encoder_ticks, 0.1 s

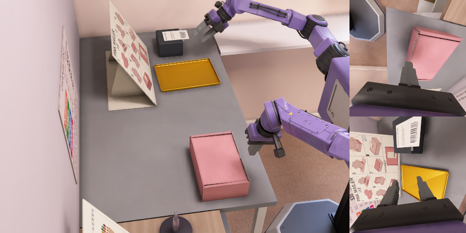R joints 125 106 72 96 -71 -71 -94, 493 -621 146, 72 -1 -70, -68 -22 -70, 48. L joints 138 35 57 118 -42 -66 -2, 437 52 138, 18 -23 -96, 98 4 17, 0. Torso joints 625. Camera 805 991 1186, -9 -73 -68, -99 13 0
3467,3255,2864,3135,1246,1235,980,48,3622,2442,2700,3393,1568,1294,2026,0,625

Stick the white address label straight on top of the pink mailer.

3473,3261,2850,3081,1146,1352,994,32,3622,2442,2700,3393,1568,1294,2026,0,625
